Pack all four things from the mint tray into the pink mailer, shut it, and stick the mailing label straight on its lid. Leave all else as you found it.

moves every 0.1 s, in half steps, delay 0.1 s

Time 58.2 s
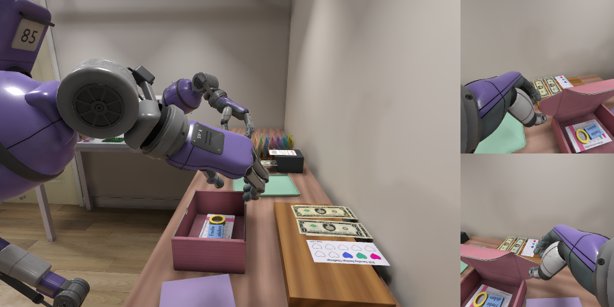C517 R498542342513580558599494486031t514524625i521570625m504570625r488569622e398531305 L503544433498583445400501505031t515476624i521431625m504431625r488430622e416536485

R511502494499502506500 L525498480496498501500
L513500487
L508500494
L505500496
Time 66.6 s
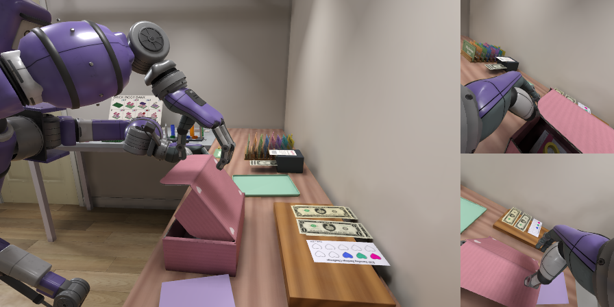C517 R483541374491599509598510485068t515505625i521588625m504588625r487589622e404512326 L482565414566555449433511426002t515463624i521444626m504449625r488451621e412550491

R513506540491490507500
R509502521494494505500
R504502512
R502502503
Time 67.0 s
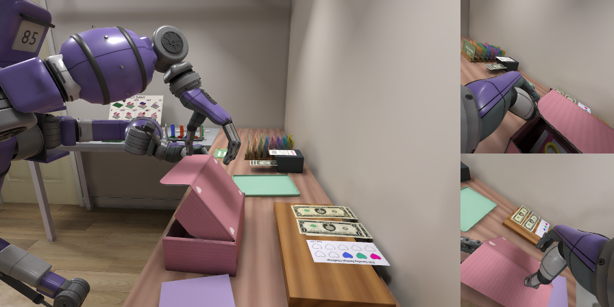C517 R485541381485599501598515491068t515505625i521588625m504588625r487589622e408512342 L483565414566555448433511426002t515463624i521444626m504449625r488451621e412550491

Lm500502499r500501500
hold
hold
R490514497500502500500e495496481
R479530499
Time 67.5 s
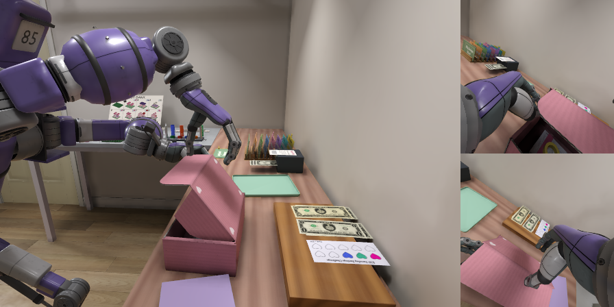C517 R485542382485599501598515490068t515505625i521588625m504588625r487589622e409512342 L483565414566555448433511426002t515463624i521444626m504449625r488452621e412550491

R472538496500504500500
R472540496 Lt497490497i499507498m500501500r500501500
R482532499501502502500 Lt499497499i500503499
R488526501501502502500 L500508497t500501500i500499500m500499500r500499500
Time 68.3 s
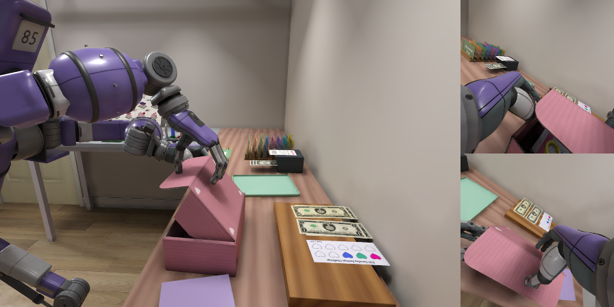C517 R478553381485599502598515487068t515505625i521588625m504588625r487589622e407515332 L482566414565556448432511427007t515465625i521440626m504446625r488450621e412550491

R500502500 L477498503t500511500i500489499m500488500r500484501
R499504498 L464496505500502500500t500501500i500498499m500496500r500492500
R497504500 L461494512502508503500t500503499i500498499m500495500r500492500
Rt499500499 L471496518506516505500t500506500i500495500m500492500r500491500
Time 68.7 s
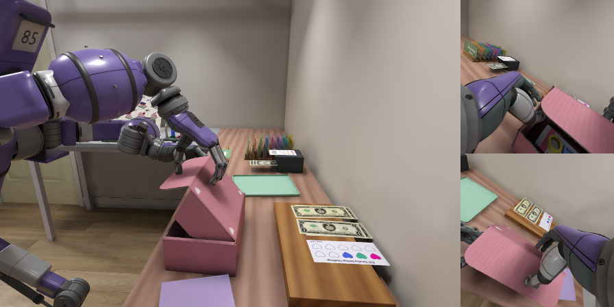C517 R478553381485599502598515487068t515506625i521588625m504588625r487589622e407515331 L475565415563557447430511429020t515471625i521435625m504438625r488438621e410550494

R498504501 L488498524510524510500t500514500i500488500m500486500r500490500e464478548
L505498526511530511500t500517500i500484500m500483500r500487500e461474548
R497504500t500499500 L512498526511532511500t500511500r500488500
R497504500 L514500525513534513500r500490500
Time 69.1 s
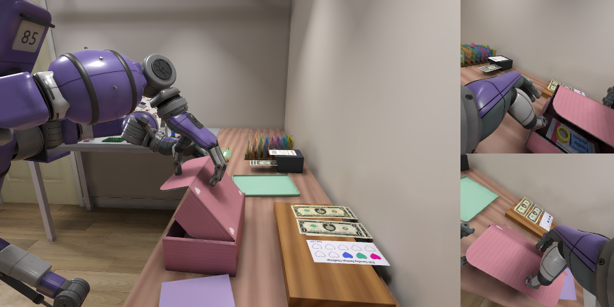C517 R477554381485599502598515487067t515506624i521588625m504588625r487589622e407515331 L474565419549564441418510443050t515486625i521421625m504422625r487425622e404546502

R497504500 L518502519513534513500
R496506501 L522506508511534511500
R496506501 L526512498511534511500
R497506500t500498501 L528512491513534510500
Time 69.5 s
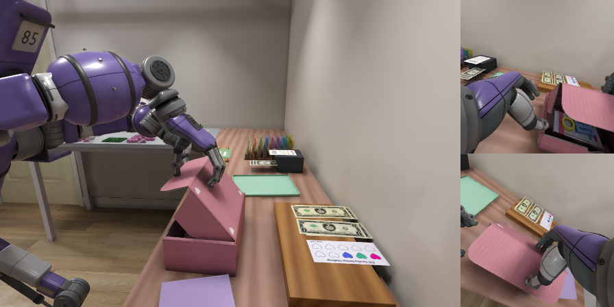C517 R477554381485599502598515487067t515506624i521588625m504588625r487589622e407515330 L477566422527573437406506467056t515489625i521418625m504418625r487417622e399544507

R497506500 L530514487514534512500
R496508501 L529516485513534513500
R496508501 L528516484511532511500e530488467
R496508501r500498500 L525520483512530509500
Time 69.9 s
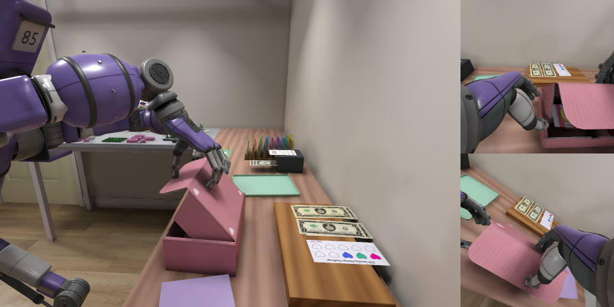C517 R476556382485599502598515487069t515504625i521588625m504588625r487589622e407516329 L483570419504580440400499492056t515489625i521418625m504418625r487417622e404542502

R496508501t501506500i500497500m500498500r500494500 L515528481508520507500
R494512502499500498500i500496500r500495500 L504536482504510502500
R493518501497500490500t500504500i500499500m500500501r500499500 L500534487
R490524500497500480500t500499500i500501500m501502501r500504500e489498473 L498526491
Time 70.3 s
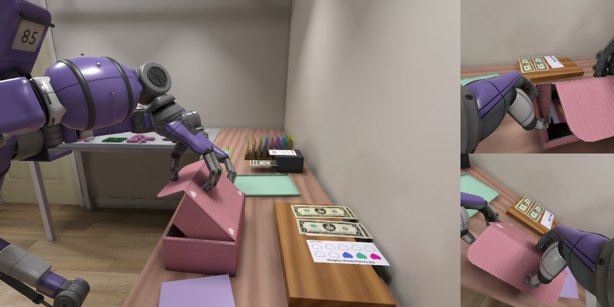C517 R475557382487599501598513487064t515507625i521586625m503587625r487584622e407516328 L485576416493583444400495505056t515489625i521417625m504418625r487417622e409542496

R490526500498500471500t500497500i500504500m501503500r500507500 L498516491
R493530501496500465500t500497500m500502500
R493528501495500464500t500497500i501503500 Lt498500500i500501501
R494526499496500465500i501500500m500497500r500497500
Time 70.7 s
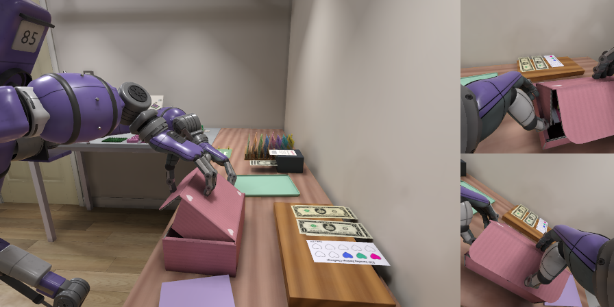C517 R474562382510600498599490487070t515504625i521590625m504590625r487590622e404516322 L485577415494583444400496505057t517489625i521418625m504418625r487417622e409544496

R497524500496500462500t500504500i500497500m500498500r500494500 L498510497501500502500t497499500
R502522499495500464500t501508500i500495500m500498500e500512490
R503520500495500464500e502510496
R504518499495500464500t500507500i500496500m500498500r500497500
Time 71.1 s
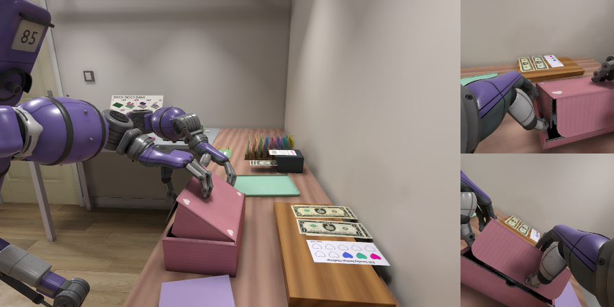C517 R474566382536593495592463488064t515508625i521586625m504588625r487585622e403519318 L485577415494583444400496504056t516489625i521417626m504418625r487417622e409543496

R503520500497500467500t500506500i500496500m500496500r500496500
R503520500498500471500t500505500i500495500m500496500r500495500 Lt497499499
R496526501498500481500t501505500i500494500m500496500r500495500
R491528502t501505500i500494500m500496500r500499500 Li500501499
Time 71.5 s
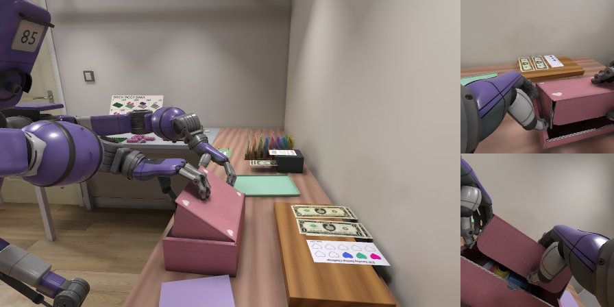C517 R474569382556582493582443489055t515513624i521583625m504584625r487581622e405523318 L485577415494583444400496504056t516489624i521417626m504418625r487417622e409543496

R496520501r500499500 Lt497499500
Rt501507500
hold
Rt501507499 Li501502500
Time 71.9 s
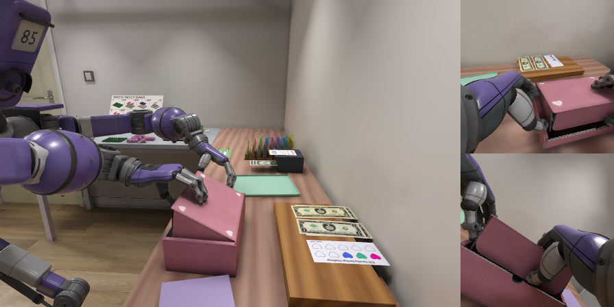C517 R473572382558581493580441489055t515513625i521582625m504583625r487581622e405526318 L485577415493583444400495505056t515488624i521417625m504418625r487417622e409543495

R503504500500500503500t501505500i500496500m500498500 L499508498t497500500
R500502500501500512500t500502500i500499500m500499500r500499500e498488501 L501494504e502502499
R498500501503500520500t500499500i500501500m500501500r500501500 L500476513t498497500i500504500m500503500r500503500e495486506
R497498500504500528500t500499500i500501500m500502500r500502500 L492456529501498494500t501495500i500505500m500505500r500505500e483476521
R496498501505500532500t500499500i500502500m500502500r500503500 L483448543501496489500i499505500r500505500e471480535
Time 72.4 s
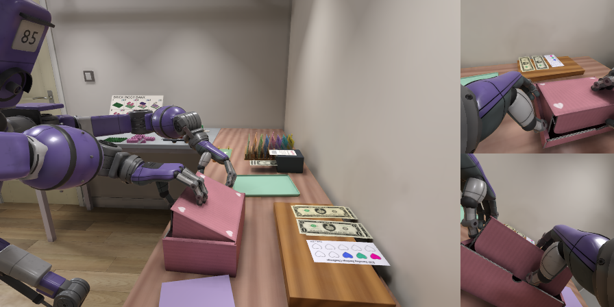C517 R473572382552585493585448489058t515510625i521584625m504584626r487581622e405523318 L485575416493583445400495505054t513488624i522419625m504418625r487418622e409542496

R496496501504500535500t500499500i500502500m500502500r500503500 L476444557502494486500t502496500i500505500m500505500r500505500e454484551
R496498501504500535500t500498500i500502500m500502500 L467446566502492483500t501496500i500504500m500505500r500505500e444488556
R497496500506500534500 L464444568502492480500i500504500r500505500e439488555
R498498501505500532500 L465450563504492482500t500497500m500503500r500503500
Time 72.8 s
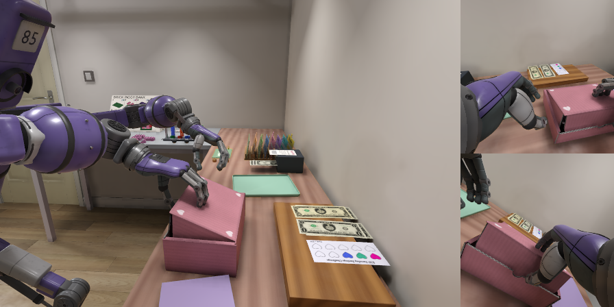C517 R471571382529595496595470488063t515509625i521587625m504588625r487585622e404520318 L480563428505584446400505500042t515482624i521425625m504425625r488424622e400538506

R498500501504500528500 L474464545503494488500t500496500m500501500
R498500501503500523500i500499500m500498500 L485478529501496492500t500499500
R500504500503500513500m500497500 L492486516t500498500m500501500
L497492510t501493499i500504500m500503500
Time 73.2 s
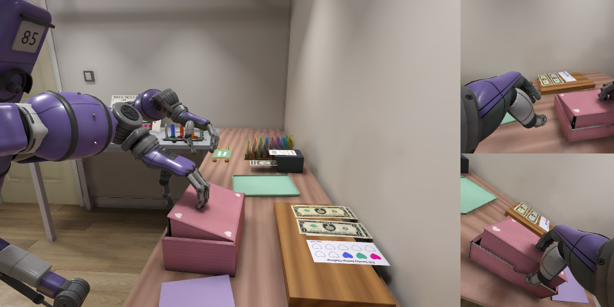C517 R470571382509600499599491487065t515509625i521588625m504590625r487585622e404519320 L475555439516584448401516495036t515479624i521428625m504428625r488427622e390537514

L498498504500500500500t500499500i500500501m500501500
Rm500496500 Lt500502500m500499500
Li500498500
hold
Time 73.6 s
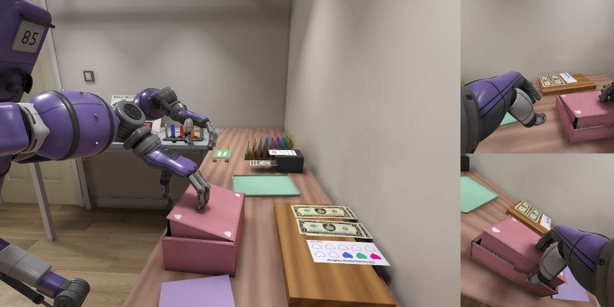C517 R470571383508600499599492487065t515509625i521587625m504589625r487585622e404519320 L474554440517584448402517495033t515476624i521428626m504429625r488427622e388537514

Ri500499500
R499504498500500503500m501496501
R499508498499500506500
R497512500501500507500
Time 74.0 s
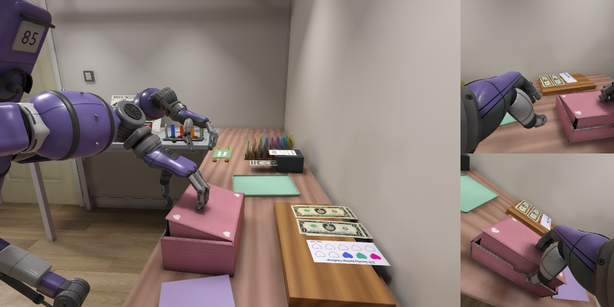C517 R469571382506600499599494487063t515509625i521586625m504587626r487585622e404519320 L474554440517584448402517495036t515479624i521428625m504428625r488427622e389537514

R497514500501500507500
R497514500502500506500m500498500
R498514501502500506500e502502503
R500514500501500504500e501496504
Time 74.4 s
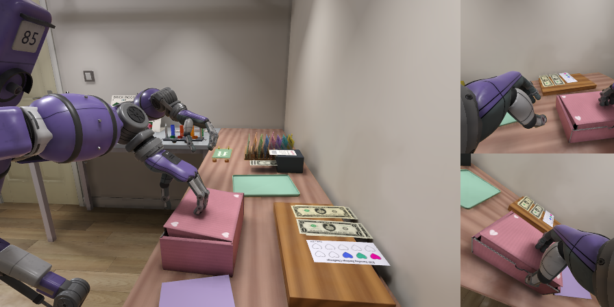C517 R469574383502600500599498487063t515509625i521586625m505586626r487585622e405521320 L474554440517584448402517495036t515479624i521428625m504428625r488427622e389537514

R500512500501500504500m499499500e502502503
R497512500501500504500
R497514500
R500514500500500503500
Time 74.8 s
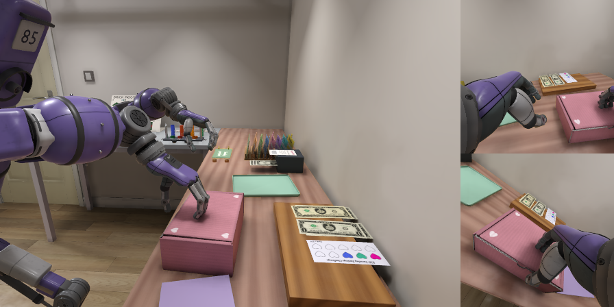C517 R468577383499600500599501488063t515509625i521586625m504587626r487585622e405521320 L474554440517584448402517495036t515479624i521428625m504428625r488427622e388537514

R500514500m500500499
R499514498501502504500
R499518498m500501500
R499520498m500500501
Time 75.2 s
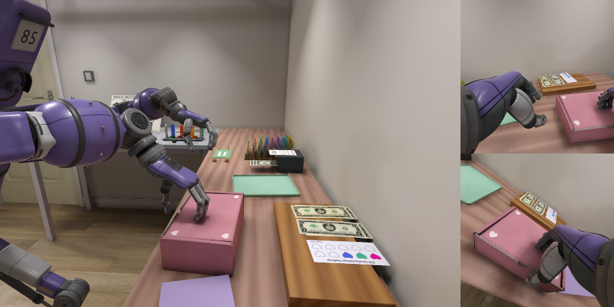C517 R469577383499600501599502487063t515509625i521587625m504587624r487585622e406522320 L474554440517584448402517495036t515479624i521428625m504428625r488427622e388537514

R502500499500500500500m500501501
R502500499500500503500
Rm500501501
hold
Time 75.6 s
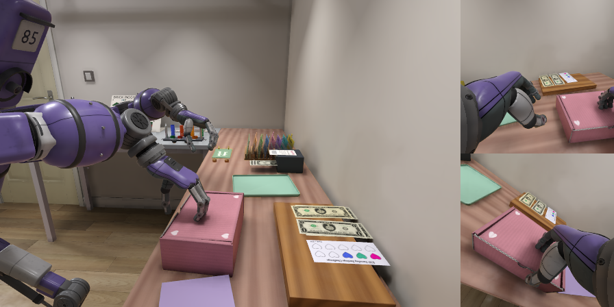C517 R469577383499600501599501487063t515509625i521586625m504587625r487585622e405522320 L474554440517584448402517495036t515479624i521428625m504428625r488427622e388537514

hold
hold
R500482500500500503500m500501501 L504504515503498498500t500498500i500502500m500503500r500503500
R500462497 L507508532506496495500t500496500i500504500m500505500r500505500
R500446487502498499500t500499500m500499500r500502500 L511512550509494493500i500504500r500505500
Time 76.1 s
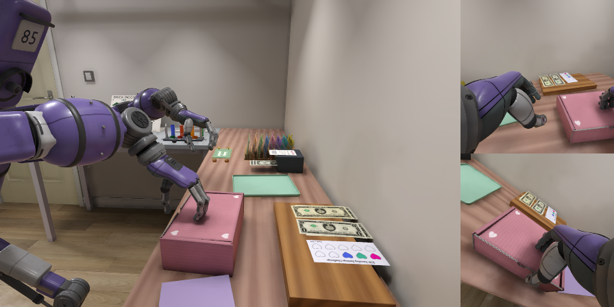C517 R469576382498600500599502487063t515509625i521586625m504588626r487585622e405521321 L474554441518584449402518495035t515479624i521428625m504428625r488428622e388537515

R498444468502496496500 L514516567513492490500t500497500i500504500m500504500r500504500
R501452439507494492500e463488443 L517518578516490488500t500497500i500504500
R501464413508494491500e449498421 L519520584519488485500
R498476400510492490500e442512416 L520520581522486486500t500499500i500501500
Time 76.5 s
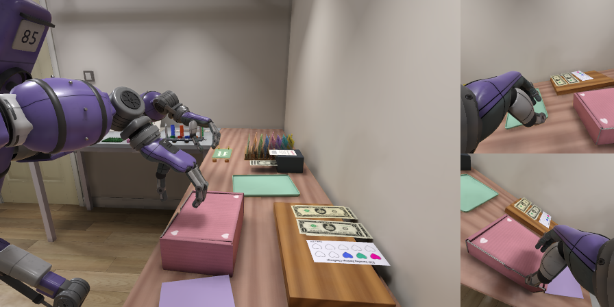C517 R469565375501600503599500490064t515508625i521586625m504587626r487587622e400518313 L478557456527587458404526491026t515474624i521433625m504434625r488433622e382539518

R500482396511490489500 L520520581523486484500t500494499i500503499m500502499
R501484390513492490500 L519520584522484483500t500501500i500501500m499500500
R499484394510492490500 L520518581522486483500t500496500i500503500m500501500
R499484392510492490500e432526441 L519522584523486484500t500501501i500498501m500500501
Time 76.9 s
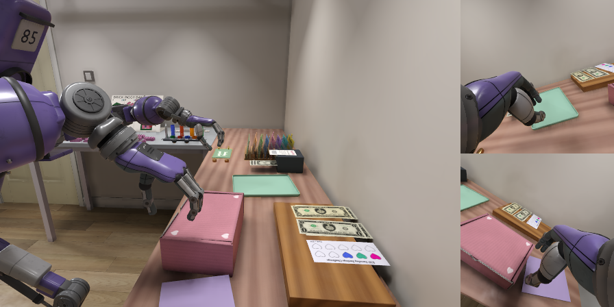C517 R469560353508599512600492496064t515508625i521586625m504587626r487587622e387523295 L483562474541588476409539486020t515471624i521436625m504435625r488434622e376541521

R501484393511492489500e434524450 L518524582522486483500t500497500i500501500m500501500
R501482393511490489500e441524460 L519522584521486484500t500501500i500498500m500499500
R501484393510490490500 L519522584521486484500
R500484396510492490500 L519520577517488487500m500499500
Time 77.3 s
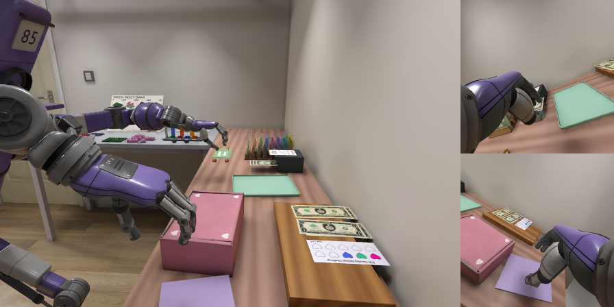C517 R469556330515597520599484501064t515508625i521586625m504587626r487587622e373528284 L487566494553585496416552485019t515470624i521436625m504435625r488434622e372543522

R501486403510494490500 L517518568514490489500
R500490429507494492500 L514512550511494491500
R500494454504496495500 L507510532506496495500
R500496477 L503504518
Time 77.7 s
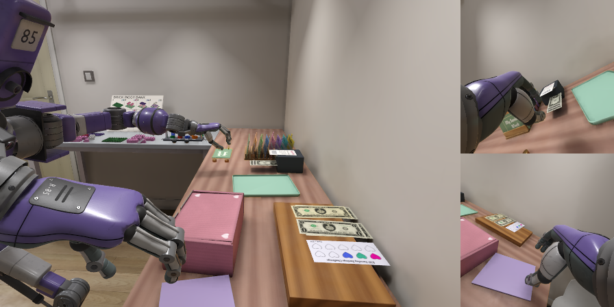C517 R470553310521594528597477505064t515508625i521586625m504587626r487587622e366533280 L491570509560580509422560486022t515471624i521435625m504434625r488434622e371544523

R499498488502500499500 L502502509502498499500
hold
hold
R501500502
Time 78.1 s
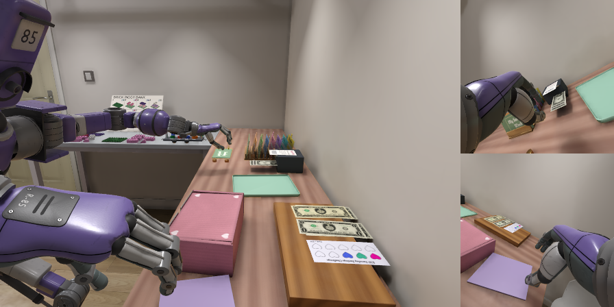C517 R470552306522593530597475506064t515508625i521586625m504587626r487587622e365534280 L491571512561579511423562485022t515471624i521435625m504434625r488434622e371544523

hold
hold
B500502498
B500507496
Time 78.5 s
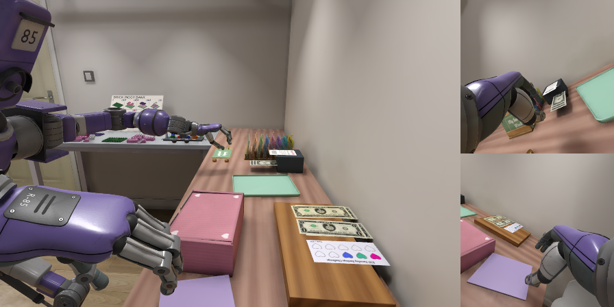C517 R470552307522593530597475506064t515508625i521586625m504587626r487587622e365534280 L491571511561579511423562485022t515471624i521435625m504434625r488434622e371544523

L501500502 B501512493
B501517489
B501521486
B502525484
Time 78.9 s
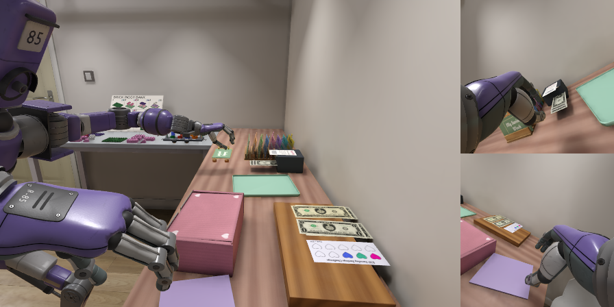C517 R468552308523593529597475503064t515508625i521586625m504587626r487587622e363534283 L495570512561579510422562487022t515471624i521435625m504434625r488434622e374544526

B502528482
B502530480
B503533478
B503535477
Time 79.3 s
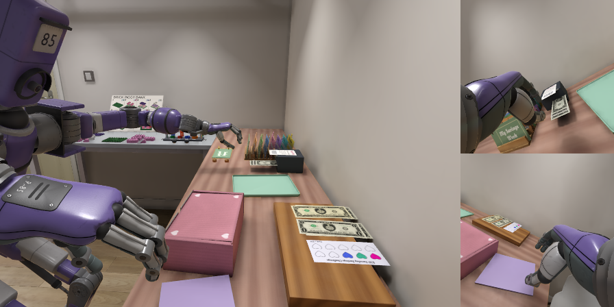C517 R465552312524593528597475498064t515508625i521586625m504587626r487587622e358534293 L504570515561579506422562492022t515471624i521435625m504434625r488434622e383544535

B503536477
B503536477
B503537476
B502536476
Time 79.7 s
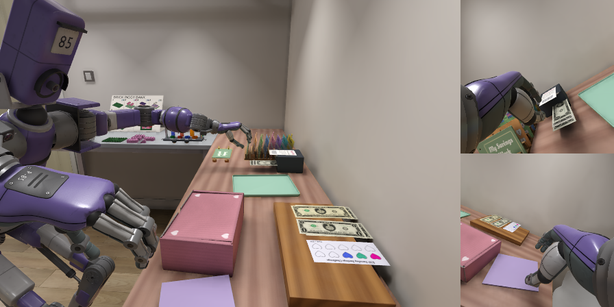C517 R461552318526593526596475490064t515508625i521586625m504587626r487587622e354534306 L515570517562579502421562498022t515471624i521435625m504434625r488434622e396544545

B502534477
B502532479
B502529481
B502527483
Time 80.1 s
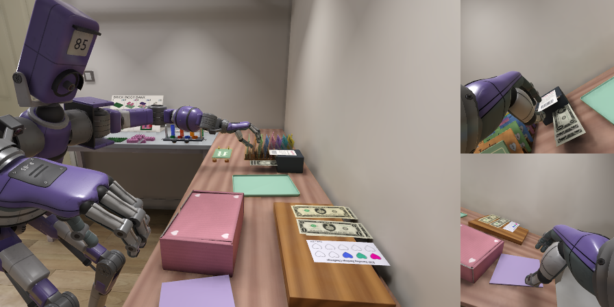C517 R457552323528593524596475484064t515508625i521586625m504587626r487587622e350534318 L524570518561579498421562503022t515471624i521435625m504434625r488434622e408544554

B502523485
B502519488
B501514490
B500510494
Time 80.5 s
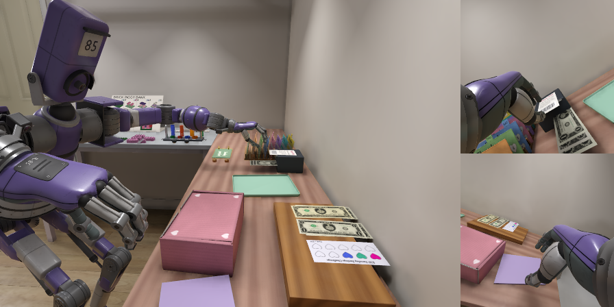C517 R456552326529593523595475480064t515508625i521586625m504587626r487587622e348534327 L531571518561579495421562506022t515471624i521435625m504434625r488434622e417544560

B500505497
hold
hold
hold
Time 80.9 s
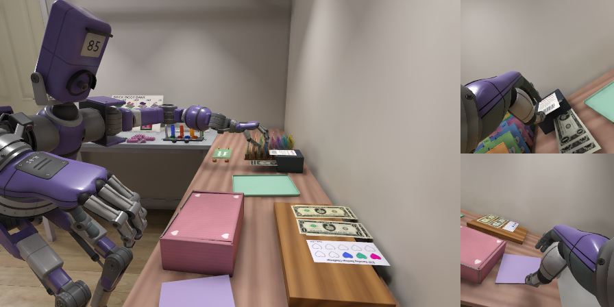C517 R455552327529593522595475479064t515508625i521586625m504587626r487587622e347534330 L532571518561579494421562507022t515471624i521435625m504434625r488434622e419544562

hold
hold
hold
L500502500
L503512500498500491500
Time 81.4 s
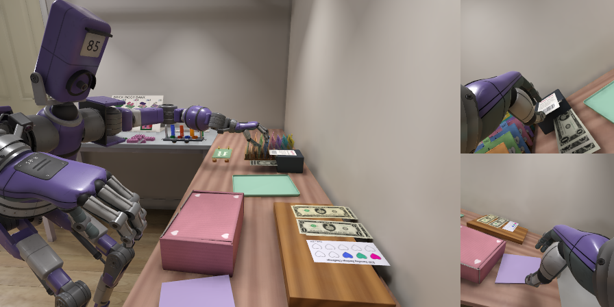C517 R455552327529593522595475479064t515508625i521586625m504587626r487587622e347534329 L532570518561579494422562507022t515471624i521435625m504434625r488434622e419544562

L506524501498500481500
L506536501499500476500
L507540499498500471500
L516536498496500472500
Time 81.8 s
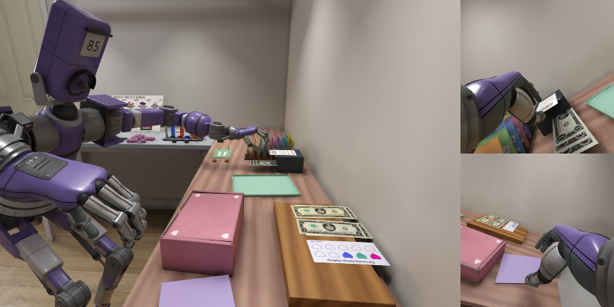C517 R455552327529593522595475479064t515508625i521586625m504587626r487587622e347534329 L534576518572569494431572506022t515471624i521435625m504434625r488434622e419546562

L524526494497502477500t500498500i500502500m500503500r500503500
L528514496499500486500i500501500m500501500
L529506495499500493500t500494498i500504499m500502499
L526500498499500496500t500501500i500501500m500501500r500501500
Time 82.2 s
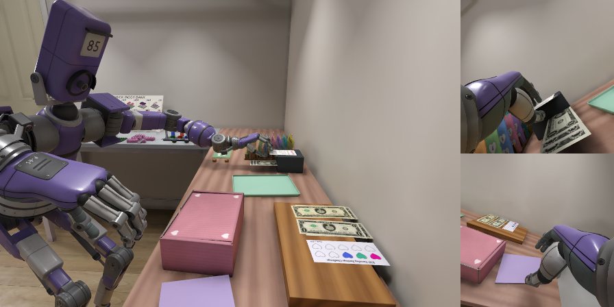C517 R455552327529593522595475479064t515508625i521586625m504587626r487587622e347534329 L539581518581558493442581505019t515470624i521436625m504436625r488436622e423552558

L520500497t500498500i500502500
L512500499t500495499i500503499m500502500
Lt500501501i500500501m500501500
Lt500501500i500500501
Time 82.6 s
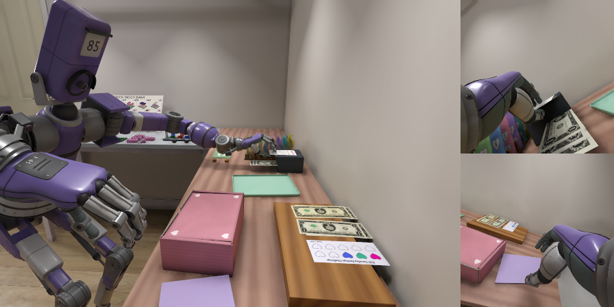C517 R455552327529593522595475479064t515508625i521586625m504587626r487587622e347534329 L543581517582557492443582505014t515467624i521438625m504438625r488437622e426554555

Lt500498500i500502500m500501500r500506500
Lt500497501i500505500m500504501r500505500
Lt500498501i500506500m500504500r500505500
Lt500498501i500505500m500505500r500505500
Lt500496500i500506500m500506500r500505500
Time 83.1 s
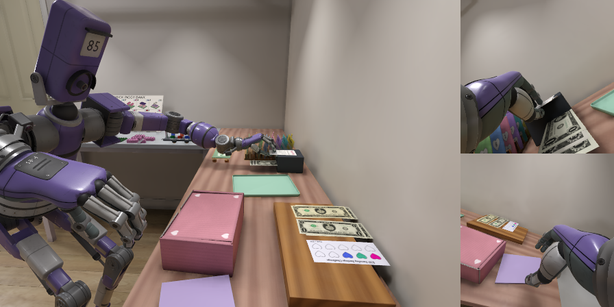C517 R455552327529593522595475479064t515508625i521586625m504587626r487587622e347534329 L543581517582557492443582505008t515465624i521442626m504441626r488442622e426554555

Lt500495500r500505500
L500500500t500494500i500501500m500505500r500504500
Lt500496499i500504499m500502499r500506500
Lt500491497i499507498m500503498
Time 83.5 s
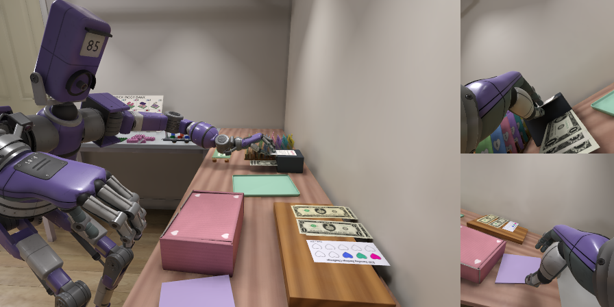C517 R455552327529593522595475479064t515508625i521586625m504587626r487587622e347534329 L543580517582557492443582505004t515464626i521445627m504445627r487448622e426554556

Li499508497r500502499
Lt501488496i499508497m500504498r501503499
Lr501504498
Lt501489497i500509498r501504498
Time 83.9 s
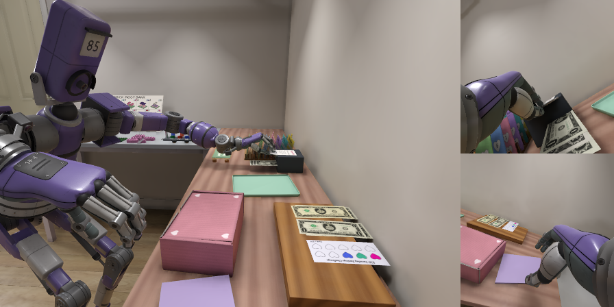C517 R455552327529593522595475479064t515508625i521586625m504587626r487587622e347534329 L543580517582557493443582505001t515462625i521447626m504446625r487449622e426554556

Lt501489497i500510497m501505499
Lt501488496m501505498
L502504499
L503494500
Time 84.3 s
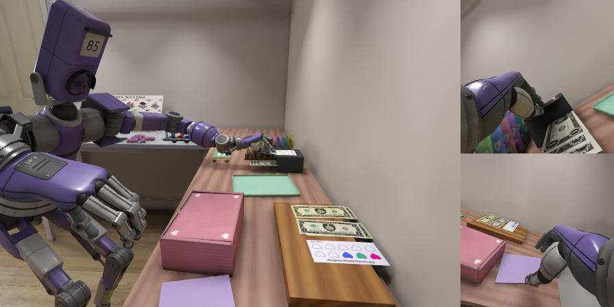C517 R455552327529593522595475479064t515508625i521586625m504587626r487587622e347534329 L543580517582557493444582505000t516461625i522447626m504446626r487449622e426554556

L504482499
L509468498501500504500
L512458499502500509500
L519444498501500514500
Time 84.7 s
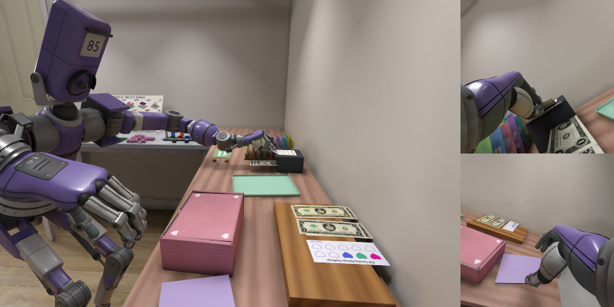C517 R455552327529593522595475479064t515508625i521586625m504587626r487587622e347534329 L544576517581558493442581505000t516460624i522449626m504448625r488451621e426552556

L523434497501500517500
L524426494502500519500e522450486
L519430488503500520500
L504438469502500519500
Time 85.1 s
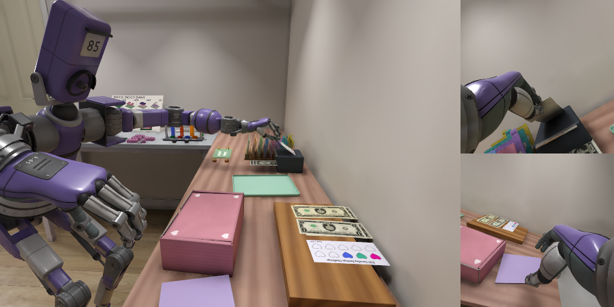C517 R455552327529593522595475479064t515508625i521586625m504587626r487587622e347534329 L548563516574567493433574506000t515459624i522449626m504448625r488453621e429545554

L488448446499500516500
L472472431501500512500
L462488425501500507500
L460494422
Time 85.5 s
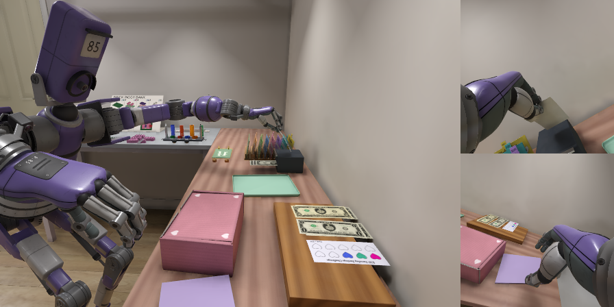C517 R455552327529593522595475479064t515508625i521586625m504587626r487587622e347534329 L545552504565576494424565507000t515459624i522449626m504448625r488453621e433537550

L457496419500500503500i498509497r500499500e512490486
L457496422499500506500
L457494422499502506500
L457498422499502506500
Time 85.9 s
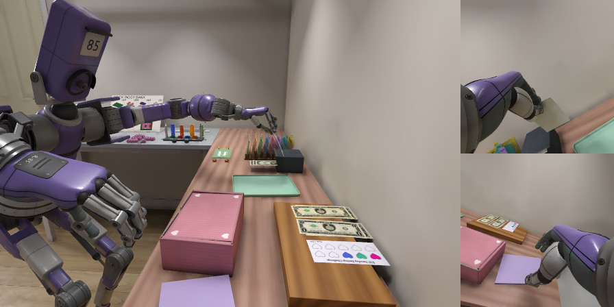C517 R455552327529593522595475479064t515508625i521586625m504587626r487587622e347533329 L537551488563577494423563506000t515459624i521449626m504448625r488452621e435536547

L456494417501502504500e524486469
L459494421501500504500e525484463
L457494419499500506500e527484459
L459496421e526486455
